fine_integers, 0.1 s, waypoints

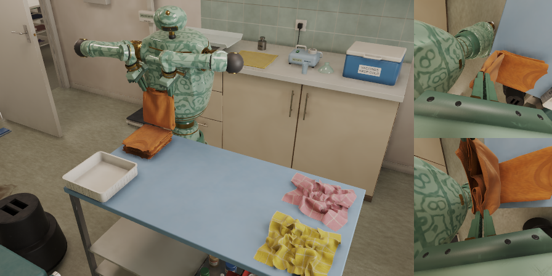R 334 -38 264, -27 20 -94, 96 1 -27, 6. L 340 114 264, -29 -17 -94, 96 -10 -28, 3. Base. Camera 1757 927 1001, -78 -34 -52, -39 92 -2
33383,-3781,26391,-20017,-19593,739,561,33998,11420,26363,-22151,-20574,5090,311,0,0,0

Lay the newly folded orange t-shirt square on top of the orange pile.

31327,-3684,25192,-19907,-19377,1075,400,32012,11570,25172,-22108,-20264,5373,0,0,-27,2
